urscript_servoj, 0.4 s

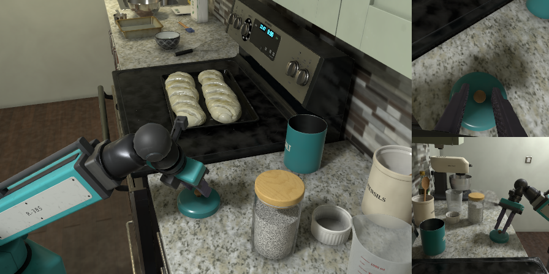R joints 68 122 10 32 -104 128, 368 -424 52, 56 -3 -83, -6 -100 0, 39. Torso joints 376. Camera -275 -816 685, 73 42 -54, 49 -87 -1
servoj([1.1873, 2.1330, 0.010, 0.5518, -1.8119, 2.2353])
rq_move(178)
set_torso([0.376])

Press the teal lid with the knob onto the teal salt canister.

servoj([1.1866, 2.1218, 0.006, 0.5481, -1.8018, 2.2295])
rq_move(187)
